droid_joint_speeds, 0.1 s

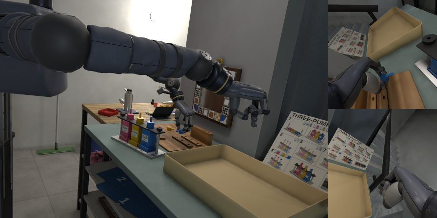R joints 91 62 -94 96 41 -41 60, 689 -331 296, 43 1 -90, 90 -1 43, 0, tips 21 44 80, 18 47 124, 6 44 75, -10 40 66, -22 39 60. L joints 85 44 -109 78 109 -33 -28, 622 209 98, 0 0 -100, -65 76 0, 17, tips 15 -32 124, 24 -64 125, 6 -63 125, -10 -40 59, -21 -40 54. Torso joints 791. Base. Camera 357 -963 456, 14 97 -22, 99 -11 12

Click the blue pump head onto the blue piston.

[-0.13, -0.01, -0.01, -0.01, -0.18, 0.07, 0.13, 1.00, 0.000, 0.000, 0.000, 0.000, 0.000, 0.000, 0.000, 0.000, 0.000, 0.000, 0.000, 0.000, 0.000, 0.000, 0.000, 0.47, 0.30, -0.28, 0.88, -0.69, 0.07, 1.08, 0.98, 0.000, 0.000, 0.000, 0.000, 0.000, 0.000, 0.000, 0.000, 0.000, 0.001, -0.009, -0.012, -0.002, -0.011, -0.014, 0.060, 0.000, 0.000, 0.00]
